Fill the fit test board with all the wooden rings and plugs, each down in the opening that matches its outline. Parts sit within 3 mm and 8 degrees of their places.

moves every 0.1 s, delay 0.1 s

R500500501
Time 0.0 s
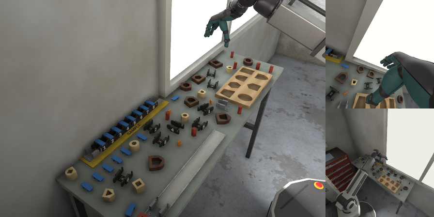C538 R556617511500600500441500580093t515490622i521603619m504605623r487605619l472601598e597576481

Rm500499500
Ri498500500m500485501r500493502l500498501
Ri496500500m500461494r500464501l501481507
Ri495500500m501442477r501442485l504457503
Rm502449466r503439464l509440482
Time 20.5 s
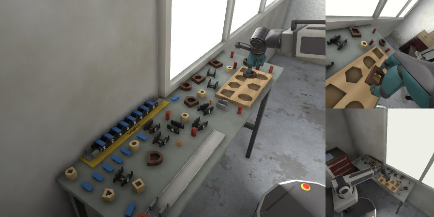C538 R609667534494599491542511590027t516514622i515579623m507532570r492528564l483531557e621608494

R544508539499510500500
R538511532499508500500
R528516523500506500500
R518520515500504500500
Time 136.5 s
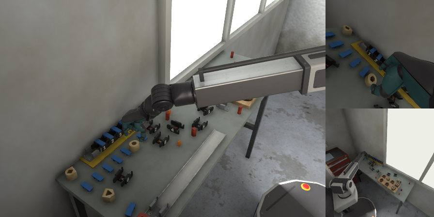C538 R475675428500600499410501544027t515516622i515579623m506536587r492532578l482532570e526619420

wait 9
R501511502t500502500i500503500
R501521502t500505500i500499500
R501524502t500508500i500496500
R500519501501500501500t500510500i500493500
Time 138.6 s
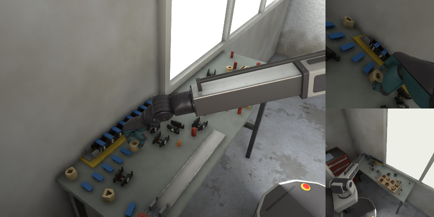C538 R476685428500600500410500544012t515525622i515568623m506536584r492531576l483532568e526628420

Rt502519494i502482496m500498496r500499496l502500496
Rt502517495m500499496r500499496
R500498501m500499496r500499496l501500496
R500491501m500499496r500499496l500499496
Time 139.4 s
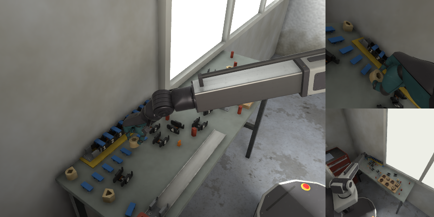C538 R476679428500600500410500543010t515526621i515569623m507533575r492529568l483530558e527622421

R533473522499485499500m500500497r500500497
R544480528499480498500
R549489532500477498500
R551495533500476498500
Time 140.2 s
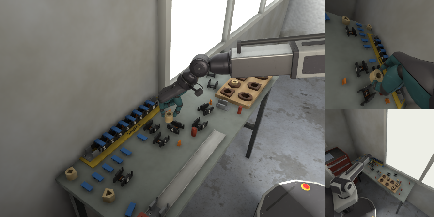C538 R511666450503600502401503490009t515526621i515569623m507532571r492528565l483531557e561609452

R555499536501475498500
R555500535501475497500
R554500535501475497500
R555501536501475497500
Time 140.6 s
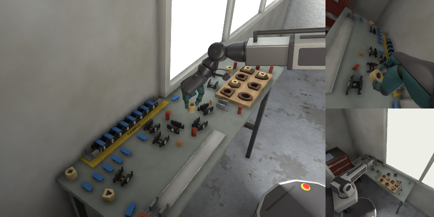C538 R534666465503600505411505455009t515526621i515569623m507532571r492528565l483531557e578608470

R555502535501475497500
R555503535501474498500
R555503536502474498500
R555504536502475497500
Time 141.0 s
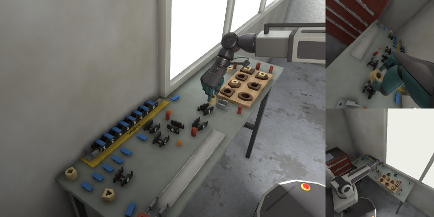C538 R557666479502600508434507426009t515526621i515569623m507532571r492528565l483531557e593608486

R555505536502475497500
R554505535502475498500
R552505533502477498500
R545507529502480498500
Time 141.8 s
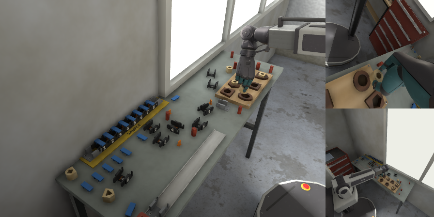C538 R596671504497599512489512401009t515526621i515569623m507532571r492528565l483531557e613611508

R507513506
R502509503500499499500
hold
R500500501
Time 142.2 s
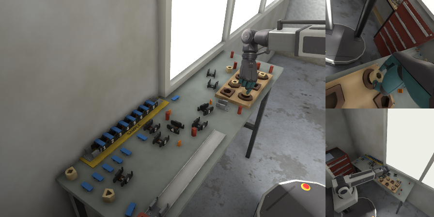C538 R600675507497599513495513401009t515526621i515569623m507532571r492528565l483531557e615615510

hold
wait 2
R501504501
R501508502501499500500
R501508502
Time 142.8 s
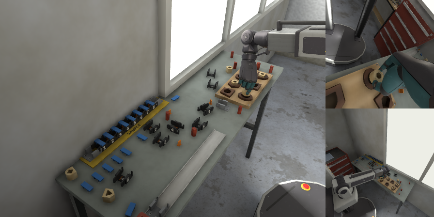C538 R600676507497599513495513401009t515526621i515569623m507532571r492528565l483531557e615615510

R501505501
R501502499
R500501498499500500500
R500501500495500499500
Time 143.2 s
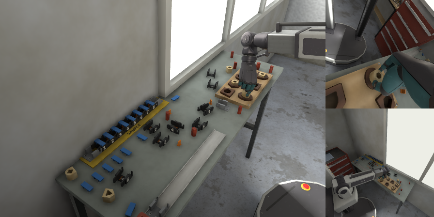C538 R600678507497599514496513401009t515526621i515569623m507532571r492528565l483531557e615617510

R500502503491500499500
R500504505490500499500t502516495m500500499r500501498
R499505505492500499500
R499506503495500499500t502518494
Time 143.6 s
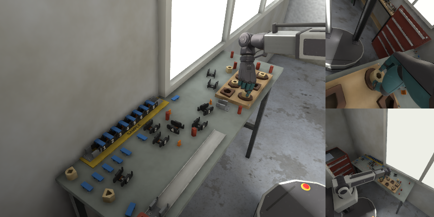C538 R600680507499600502496502400010t515526621i515569623m507532571r492529564l483531556e614620515

R500506502
hold
hold
hold
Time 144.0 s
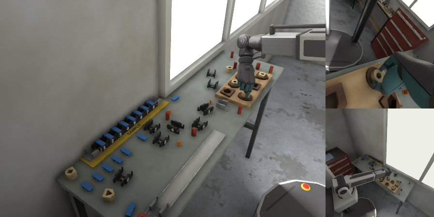C538 R600681507499600499496499400009t515526621i515569623m507532570r492529564l483531556e613623518

hold
Rt501513496i502486497
Rt500505499i500495499r500500499
Rt500499500i500501500r500500501
Rr499500500
Rt500499500r500500499
Ri500501500r500500499
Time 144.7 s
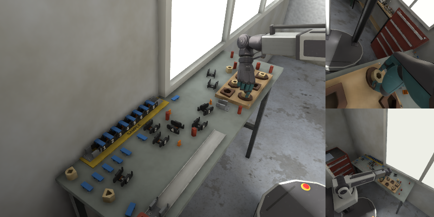C538 R600681508500600499496499400012t515524622i515571623m507532570r492529565l483531557e613623518

Rt500497500i500503500
Rt500493500i500507500m500500504r500500503l500500503
Rt500494500i500505500m500501507r499501507l500500505
Rm500500509r499501505l499501510
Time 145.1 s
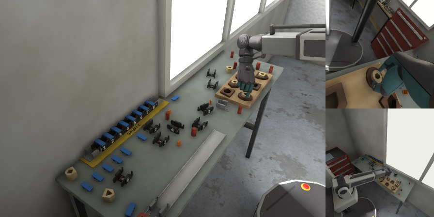C538 R600681508500600499496499400017t515521622i515574623m507532571r493529565l483531557e613623518

R500500500m500503510l500501506
Rm500502506r500501503
Rm499503506r500501503l500501502
hold
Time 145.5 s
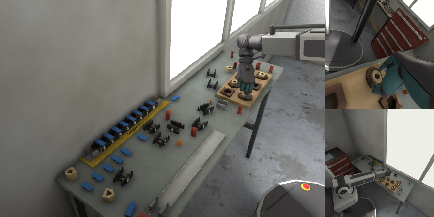C538 R600681507500600499496499400023t515518622i515577623m507534582r492530572l482531564e613623518

Rr499501503l500501502
Rm500501502r499501503l500501502
R501491500l500501502
R501476500r500500502l500500502
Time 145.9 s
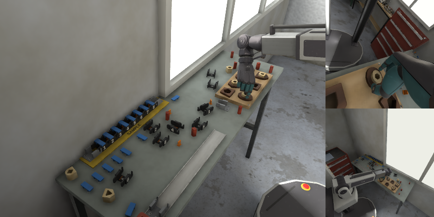C538 R600681507500600499496499400024t515517622i515577623m506536586r491532576l482532567e613623518

R500474501
R500486501
Rl500500502
hold
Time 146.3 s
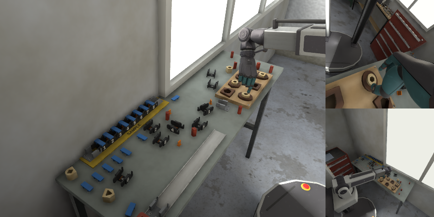C538 R600673507499600499496499400024t515517622i515577623m506536586r491532578l482532569e613616517

hold
Rt500499500i500502500m500500501
Rt500494502i501508500m499505508
Rt500484502i503517498m498524528
Rt500477501i506521497m499546535
Rt500479499i505518496m499556526
Ri506511497m502545510
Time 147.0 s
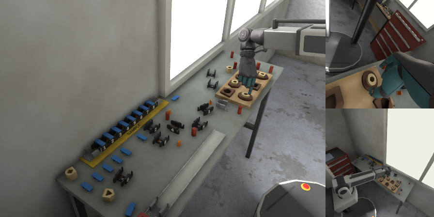C538 R600673507500600499496499400057t515503624i518593622m505558613r491532578l481532570e613616517

Rm502527501
Ri502501500
hold
R501499507500504500500t500504499i500497501m500496499
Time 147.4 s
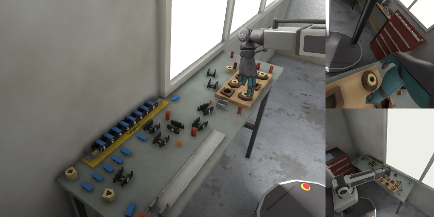C538 R600673507500600499496499400093t515490622i524604619m506604624r491532578l481532570e613616517

R501498518500510500500t500507500i500494502m500492500
R502498530500516500500t500510500i500491503m500489500
R503497540500522500500t500510500i500490503m500489500
R504496547500527500500t500511500i500490502m500489500
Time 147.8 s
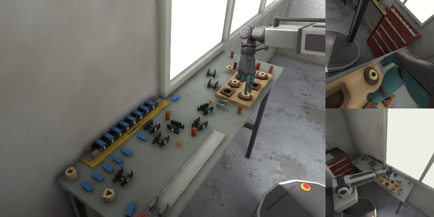C538 R600673514500600499482499402086t515497622i524598621m506597623r491532578l481532570e616616523

R504496553500531500500t500511500i500490501m500489500
R503496556501532500500t500510500i500489501m500489500
R503496557501532500500t500508500i500489500m500489500
R504497556501532500500t500506500i500489500m500489500
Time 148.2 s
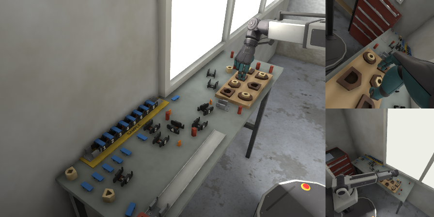C538 R601671535500600499443499418059t515510622i523585623m506583623r491532578l481532570e626615540

R504498556501533500500t500506500i500491500
R504500556501533500500t500506500i500495500m500494500
R503500556501533500500t500507500i500494500m500495500
R504501556501533500500t500508500
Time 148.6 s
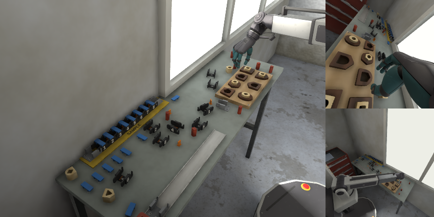C538 R603670559500600499412500453040t515517622i523573623m506572623r491532578l481532570e635614553

R503501556501533501500t500497500i500498500
R503502556501532501500t501504498i500496499m500496498r500499498l501500500
R503503556501532500500t500502500i500499500m500500499r500499500l501500501
R503504555501532500500t500504500i500499500m500500499
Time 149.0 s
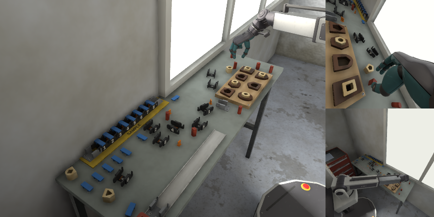C538 R604671583500600499400500499032t515521622i523569623m506568623r491531578l482532570e641615565

R503504553501531500500t500508498i500497499m500497499r500500498l501500499
R502504547501528500500t501515495i499493498m500493498r500499496l501499496
R502504540501524499500t500501500i500502500m500502501r500501500l500501501
R501504531502518499500r500500501
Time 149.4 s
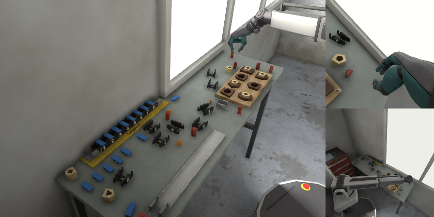C538 R606673605499600498410500543018t515531620i523564622m506564621r491531577l482532568e641616574

R500504524502514500500l500501502
R500503515501509500500l500500501
R500502507
hold
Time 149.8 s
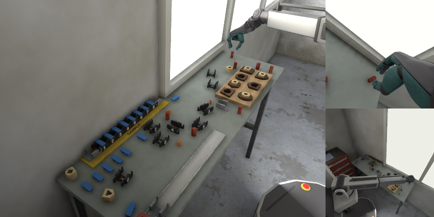C538 R606674616499600499421500561026t515527622i523569623m506569623r491531578l482532570e639618579

hold
hold
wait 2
R500500499
hold
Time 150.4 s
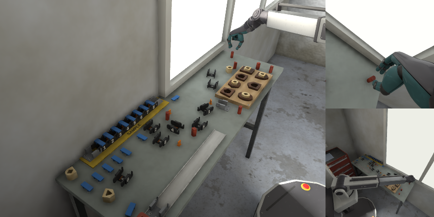C538 R606674616500600500421500561027t515527622i523569623m506569623r491531578l482532570e639618579

hold
hold
R499508501500501500500t500503500i500498500m500497500
R499516501t500507500i500495500m500493500
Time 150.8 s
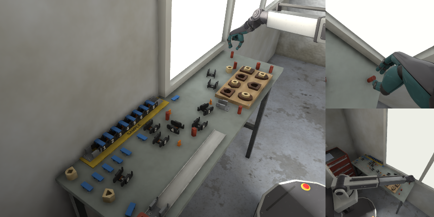C538 R606675616500600500421500562027t515527622i523569623m506569623r491531578l482532570e639618579

R499520501t500510500i500492500m500490500
R499518501t500504500i500491499m500495500
R500511501t500503500i500496499m500496500
R500504500t500498500i500499500m500499500
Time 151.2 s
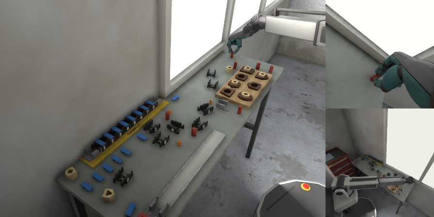C538 R606682616500600500422500562011t515534622i524560622m506561623r491531578l482532570e638625579

Rt501507497m500496498r500500498l501500500
Rt502514494i499496499m500493497r500499496l501499497
Rt501511496i499497499m500495497l502499496
Rt500507498m499495498r500499496
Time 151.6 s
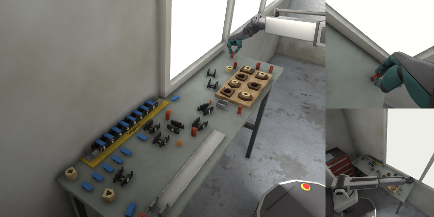C538 R606683616500600500422500562009t516536621i523560622m507560623r491531576l482531568e638625579

Rt500508497i499496499m499494497r500499496l502500496
Rt500511496i499495499m499493497r500499496l501500496
Rr500499496l501499496
Ri499494499r500499496l501499496
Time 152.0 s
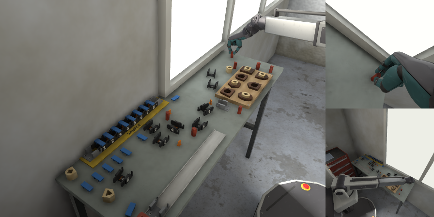C538 R606683616500600500422500562008t516536621i523560622m506559622r492529572l483531563e638625579

R500499500m500493497r500499496l501500496
R500492500r500499496
R500484499t500511496m500492497r500499496
R499477496r500500496l500501498
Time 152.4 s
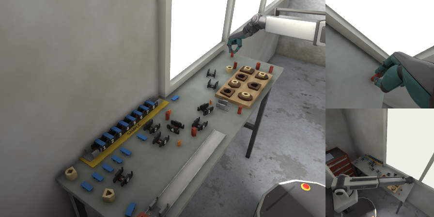C538 R606681616500600500422500562008t515536621i523560622m506559622r492528568l484531558e638624579

R498472489
R496471474499499499500
R493473460498498499500t500512496r500500497
R491482448498497499500t500513496i500494499
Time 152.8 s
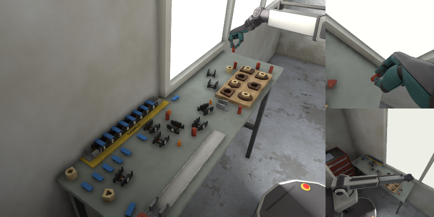C538 R605669608500600499421501561008t515536621i523559622m506559622r492528565l483531556e638614573

R489491441498497499500t501515494i499493498m500491496r500501498
R488496437497498499500t501517493i499493498m500490496
R489498437497498499500t501518493i499492498
R489500437497497499500t501517493
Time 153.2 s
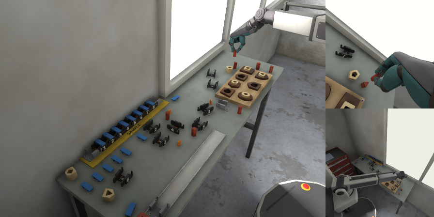C538 R600665583502600496419504559007t515537621i523559622m506559623r492529564l483531556e635609552

R488501437497497499500m499489495
R488503438497497499500
R489504441497498499500t501514495i498495499m500491496
R491505449497498500500t500512496
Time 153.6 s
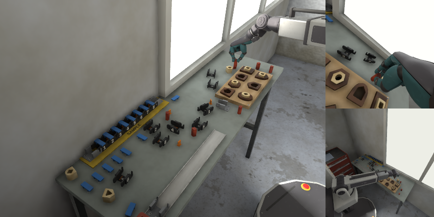C538 R596665556504600493417507555007t515537621i524558622m505559623r492529564l483531556e632608528

R493506458497498500500t500511496i499496499m500492497
R494507467t500511496m500493497
R495507475498499499500i499497499
R497508484t500508497i499498499m500494497
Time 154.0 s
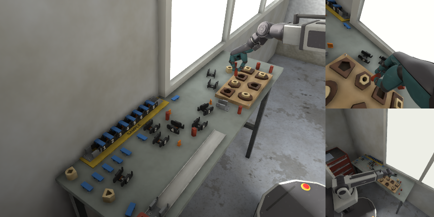C538 R593668538504599491416509553008t515536622i524559622m506559623r492529564l483531556e630609512

R498509490t500506498i499499500m500495498
R499507496i500499500
Rt500507498
R500500501t500508497i500498499
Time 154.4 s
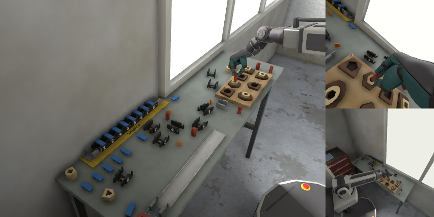C538 R592671534505599490416510553009t515536622i524559622m506559623r492529564l483531556e629611508

hold
R500500501500499500500
R500504501500498499500t501511496i499495499m499492496
R500508502499497498500t501512496
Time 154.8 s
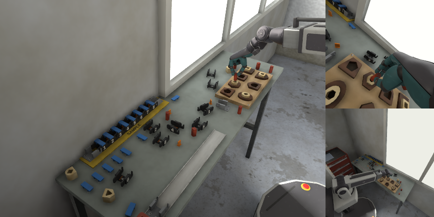C538 R592671534505599490415510552008t515536621i524560622m506559623r492529564l483531556e629611508

R500507502499497498500
R500504501500499499500
R499502501
R498501502
